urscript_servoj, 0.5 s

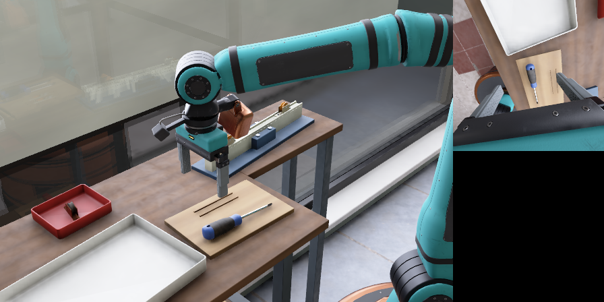R joints -55 -8 108 0 80 141, 357 420 177, 0 -1 -100, 100 7 0, 110. Camera -470 968 817, 70 -51 -50, -60 -80 -1
servoj([-0.9598, -0.1318, 1.8829, -0.0054, 1.4000, 2.4612])
rq_move(0)

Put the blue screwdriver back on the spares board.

servoj([-0.9605, -0.1357, 1.8831, -0.0044, 1.3933, 2.4628])
